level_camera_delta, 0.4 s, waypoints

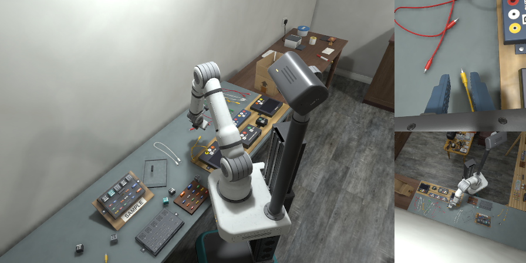R -20 1144 1282, 13 83 54, 81 23 -54, 26. Base. Camera 1279, -3 68 73, 100 4 0

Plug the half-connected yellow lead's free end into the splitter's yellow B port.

R485581523511482463500 B500500500
